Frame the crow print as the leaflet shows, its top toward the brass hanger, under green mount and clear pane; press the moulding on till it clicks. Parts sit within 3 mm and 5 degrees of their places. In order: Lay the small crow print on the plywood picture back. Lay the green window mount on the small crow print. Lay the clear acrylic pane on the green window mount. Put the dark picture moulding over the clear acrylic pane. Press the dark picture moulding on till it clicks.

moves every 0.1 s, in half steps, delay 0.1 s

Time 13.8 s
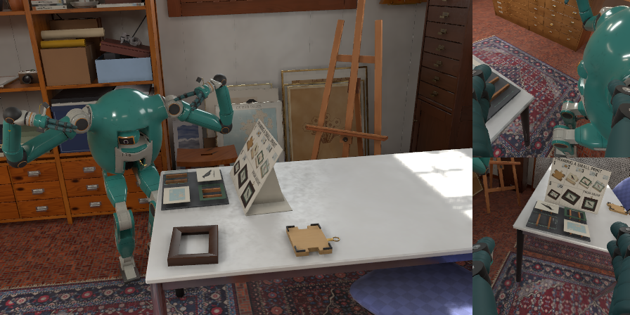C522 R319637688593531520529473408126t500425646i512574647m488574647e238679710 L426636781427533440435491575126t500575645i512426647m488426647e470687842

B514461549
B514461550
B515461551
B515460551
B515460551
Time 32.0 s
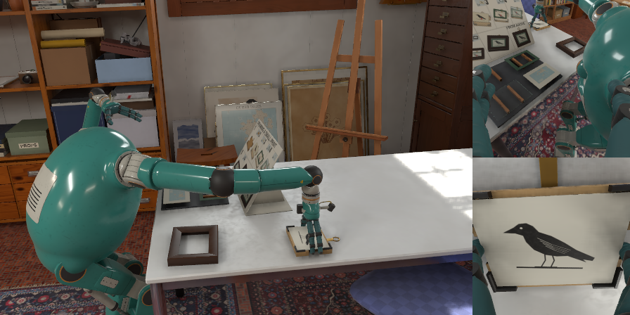C522 R555709576498600500513501401126t500417641i512595633m488584641e485642554 L370636713568533434433491426126t500575645i512426647m488426647e304686749

Rt500502501i500502498m500497501
Rt500501500i500499500m500500501
Rt500498499i500502499m500502499
Rt500497498i500503498m500502498
Rt500496497i500504498m500503497
Rt500488491i500503498m500512492
Rt500487490i500503498m500513492
Ri500503498m500510493
Rt500495495
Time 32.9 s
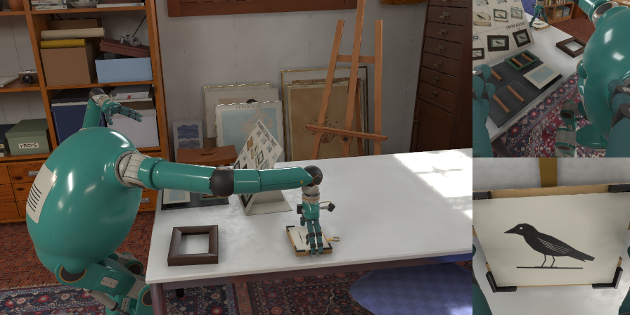C522 R555709576498600500513501401126t500404631i512600630m488596633e485642554 L370636713568533434433491426126t500575645i512426647m488426647e304686749

Rt500498498i500501499
R500496500i500497502
R500490500
R498482502
R494472503500498500500
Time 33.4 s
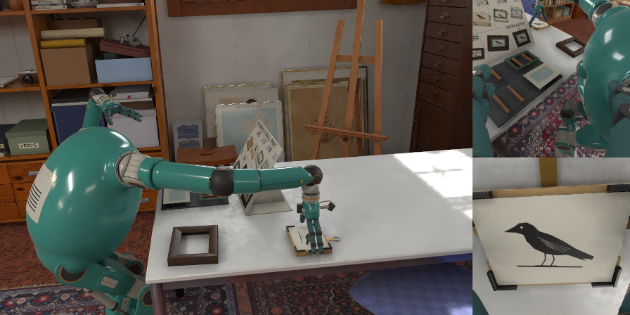C522 R555708576498600500513501401126t500401628i512600631m488597632e484642554 L370636713568533434433491426126t500575645i512426647m488426647e304686749

R481468510500494500500
R461468522500490500500
R438472534500482500500
R417478543500472500500
R402486550500462502500
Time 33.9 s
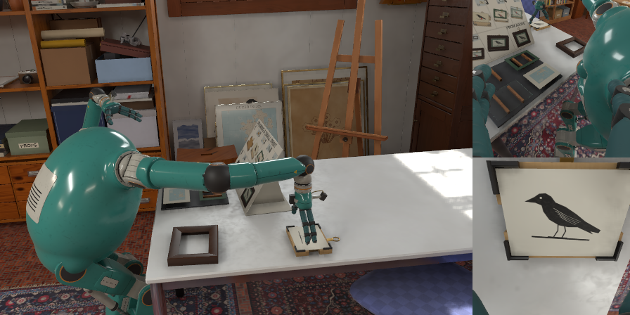C522 R544700582499600500523500403126t500401628i512599631m488597632e478633545 L370636713568533434433491426126t500575645i512426647m488426647e304686749

R392492553502454502500
R388494552502446502500
R384494552500440502500
R386496552500434502500
R386496554502428500500
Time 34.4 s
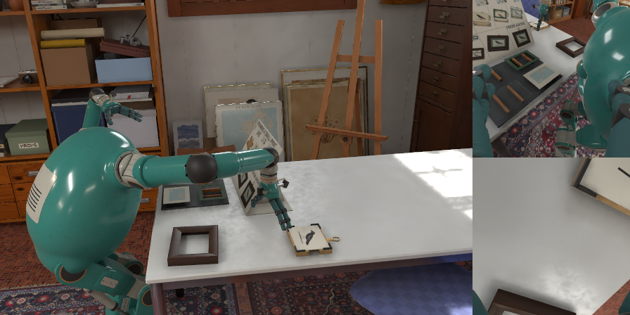C522 R515697595499600499565500424126t500401628i512599631m488597632e468622539 L370636713568533434433491426126t500575645i512426647m488426647e304686749

R387496556502422500500
R389498560500416502500
R394500565500412502500
R402502568500408502500
R410502573500408502500
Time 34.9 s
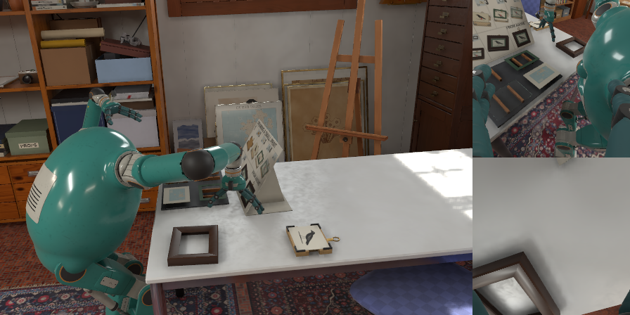C522 R485697610500600498600500491126t500401628i512599631m488597632e471624540 L370636713568534434433491426126t500575645i512426647m488426647e304686749

R419504578502408502500e566560557
R429504583502406502500e572564582
R440504590500406500500e575570607
R454506596500408500500
R465506603500408500500
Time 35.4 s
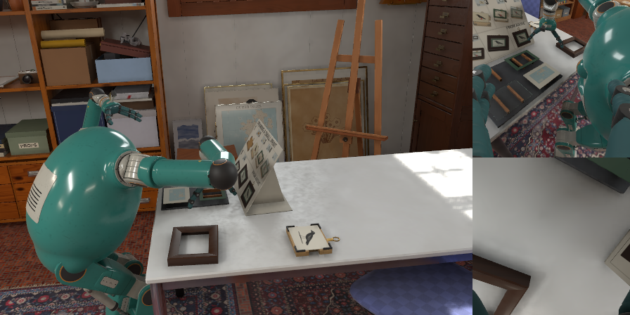C522 R466698632501600499571500571126t500401628i512599631m488597632e489642565 L370636713568534434433491426126t500575645i512426647m488426647e304686749

R476506610500410500500
R490506612500416500500
R501506605500426500500
R509506587500442500500
R511506564502460500500
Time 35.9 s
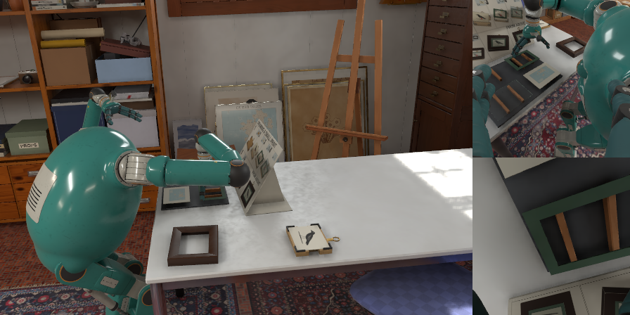C522 R462699661500600499502501600126t500401628i512599631m488597632e494653596 L370636713568534434433491426126t500575645i512426647m488426647e304686749

R508506539502476500500
R504504521502488498500
hold
R500500500500500500500
hold
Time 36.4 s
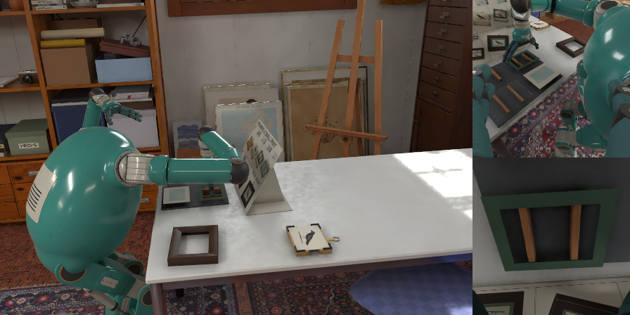C522 R463700668500600500485500599126t500401628i512599631m488597632e494654601 L370636713568534434433491426126t500575645i512426647m488426647e304686749

hold
R500504500t500505504i500495502m500494503
R500508502
R500516502t500505504i500495502m500495503
R500522502t500504503i500495503m500494504
R500524500t500503503i500494504m500495504
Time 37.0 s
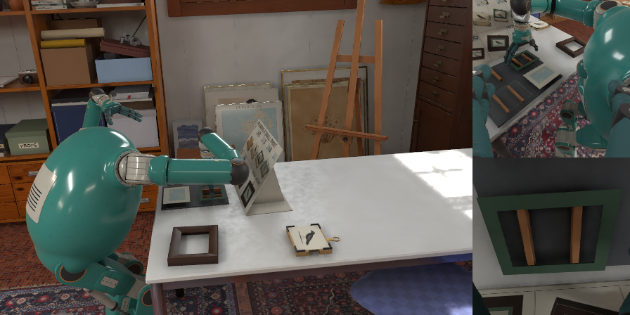C522 R463703668500600500486500599126t500407633i512592634m488591636e494656601 L370636713568533434433491426126t500575645i512426647m488426647e304686749

R500524500t500503503i500495504m500495504e500504496
R500518500t500503503i500496503m500496503
R500510500t500505504i500496503m500495503
R500506500t500506504i500496503m500495503
Rt500506504i500496503m500496503
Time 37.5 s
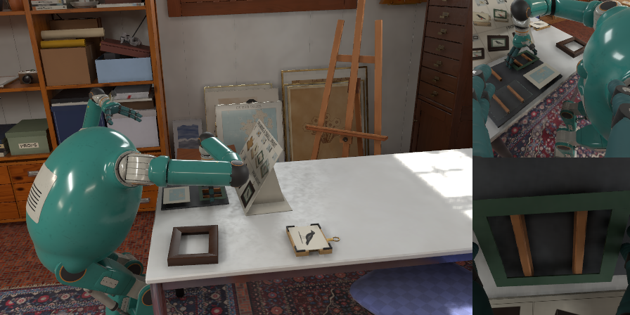C522 R463707668500600500486500599126t500413638i512585640m488584641e494657601 L370636713568533434433491426126t500575645i512426647m488426647e304686749

Rt500506504i500496503m500496503
Rt500499500i500495503m500499501
Rt500499499i500495503m500500499
Rt500504502i500498501m500496502
Rt500509505i500498501m500494503
R500496500t500510505i500497501m500494503
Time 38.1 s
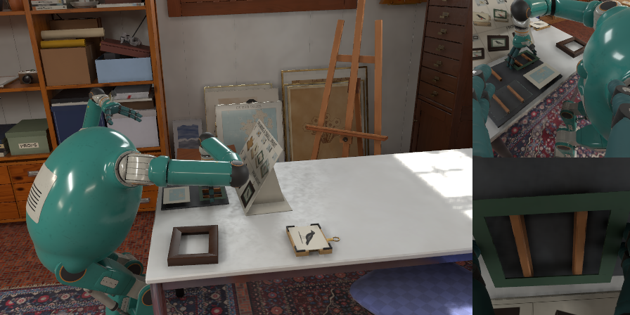C522 R463707668500600500486500599126t500415640i512582642m488582642e494657601 L370636713568533434433491426126t500575645i512426647m488426647e304686749

R500488500i500496502m500494503
R500478496i500495502m500493503
R501470488t500507503
R505468468t500506503
R510470447
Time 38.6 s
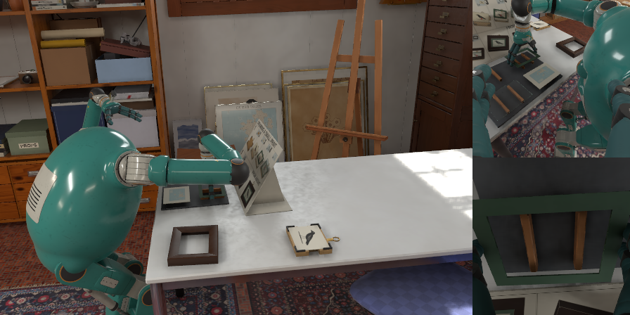C522 R464701665500600500486500599126t500417641i512582642m488582642e494653598 L370636713568533434433491426126t500575645i512426647m488426647e304686749

R517478419
R523486400
R526492386
R529494382
R535494383500502500500
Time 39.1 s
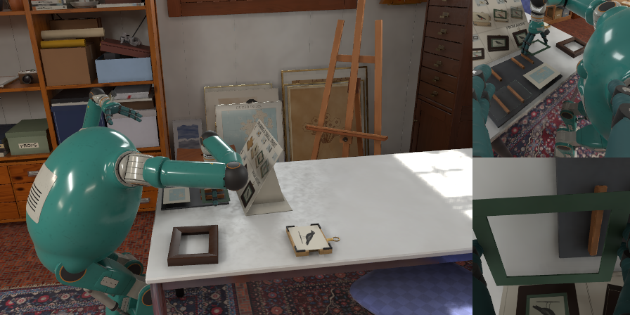C522 R470698638500600500486500599126t500416640i512582642m488581642e490644566 L370636713568533434433491426126t500575645i512426647m488426647e305687749

R543494384
R552496387
R558496392498500500500
R567498397
R577498402e426434458
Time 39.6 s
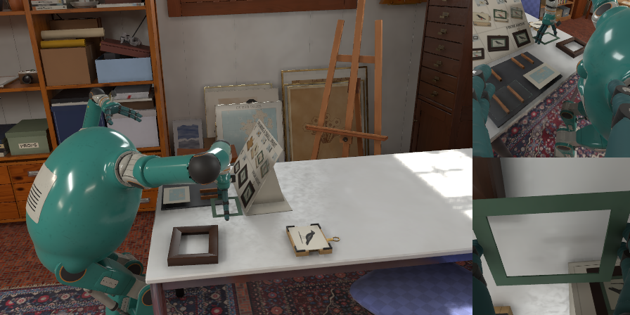C522 R484697609500600500487500599126t500416640i512582642m488581642e467620538 L370636713568533434433491426126t500575645i512426647m488426647e304687749

R588500411
R595502420
R600504428
R605504437498502498500
R610506448
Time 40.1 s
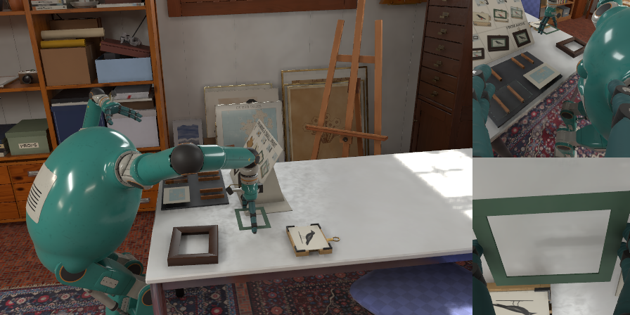C522 R510697589500600501487499599126t500416640i512582642m488581642e462616535 L370636713568533434433491426126t500575645i512426647m488426647e304686749

R614508454
R617508460
R616508464
R608510471
R595514478
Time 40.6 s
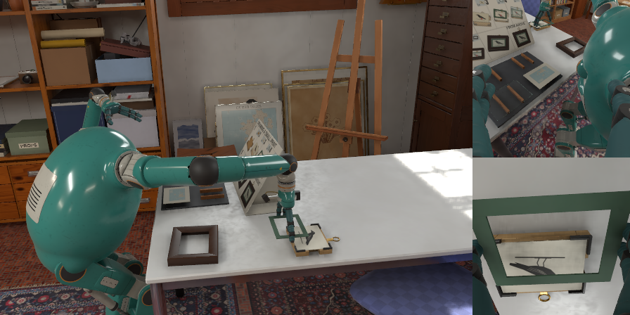C522 R541699578499600501488499599126t500416640i512582642m488581642e475630543 L370636713568534434433491426126t500575645i512426647m488426647e304686749

R574516486
R549516493
R526514499
R510512499498502500500
hold
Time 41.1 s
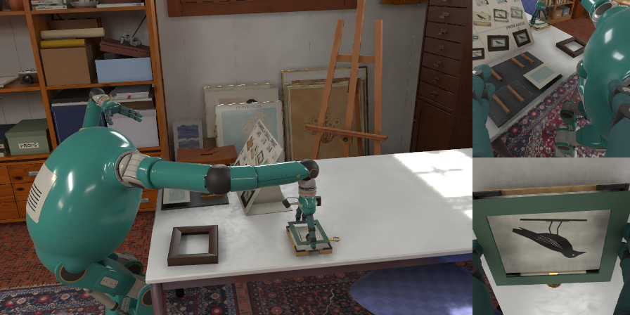C522 R553703575500600501488499599126t500416640i512581642m488581642e482639551 L370636713568534434433491426126t500575645i512426647m488426647e304686749

R502502502498500498500t500508504i500497502
R500500502
hold
hold
Ri500505497
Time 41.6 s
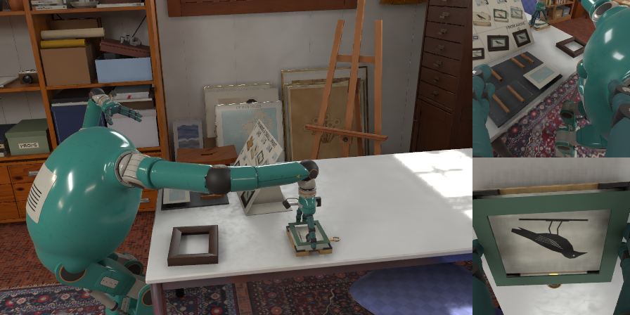C522 R553704576500600500488500599126t500417641i512582642m488582642e482639550 L370636713568534434433491426126t500575645i512426647m488426647e304686749

hold
Rt500507503i500505497
Ri500505497m500492504
Rt500505502i500505497m500491504
Ri500505496
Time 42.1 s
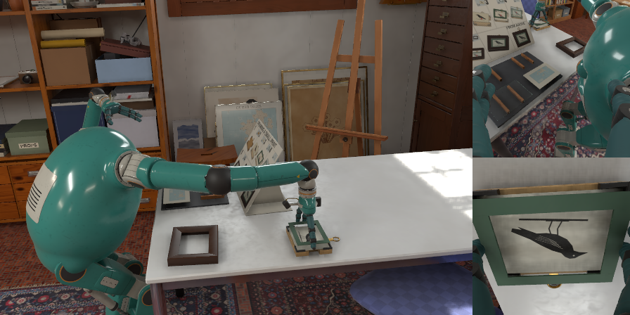C522 R553704576500600500488500599126t500418641i512589638m488583642e482639550 L370636713568533434433491426126t500575645i512426647m488426647e304686749

Ri500505496
Ri500505496
hold
hold
R500502500
R500506498
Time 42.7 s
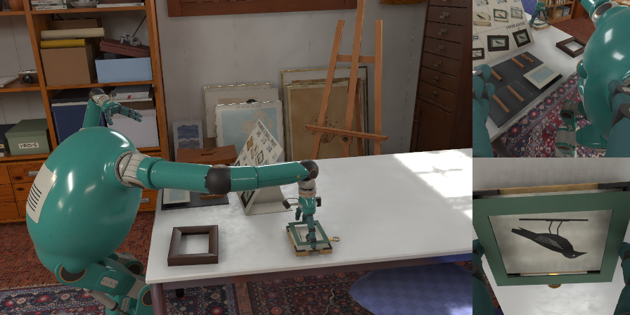C522 R553704576500600500488500599126t500418641i512595633m488583642e482639550 L370636713568533434433491426126t500575645i512426647m488426647e304686749

R500512498502500500500
R502514500
R502514500
R500514500
R500512500
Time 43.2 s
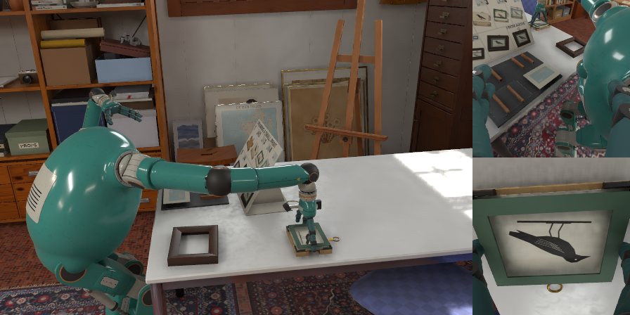C522 R553707575500600501488499599126t500418641i512595633m488582642e482640550 L370636713568533434433491426126t500575645i512426647m488426647e304686749

R500508500
R500504500
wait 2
R500502500
R498504500
hold
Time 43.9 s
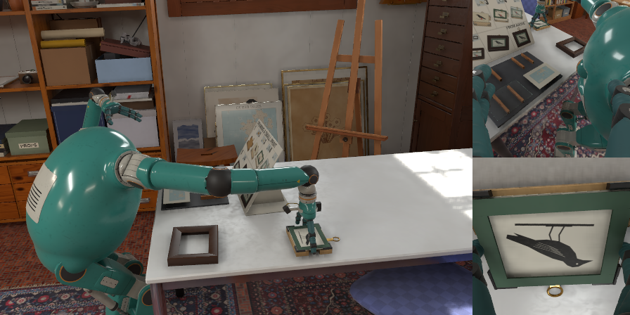C522 R553708575500600501488499599126t500417641i512595633m488583642e482641550 L370636713568533434433491426126t500575645i512426647m488426647e304686749

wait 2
Rt500503501i500501499m500496502
Rt500499500i500499500m500500501
Rt500498499i500502499m500502499
Rt500497498i500504498m500502498
Rt500496497i500505497m500503497
Rt500489492i500504498m500512492
Rt500488490i500502498m500514491
